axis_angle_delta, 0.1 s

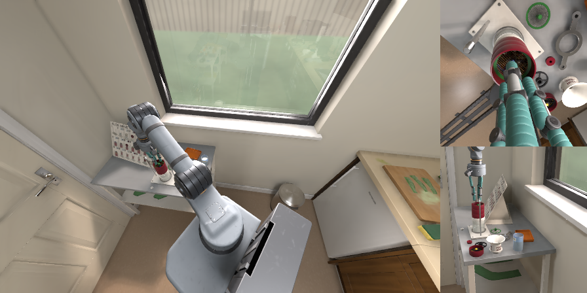R 652 -105 223, 0 1 -100, 47 -88 -1, 24. Base. Camera -13 106 991, 40 -53 -75, -80 -60 0

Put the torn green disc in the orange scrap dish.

position: -0.1 0.0 -2.6
base: 0.0 0.0 0.0
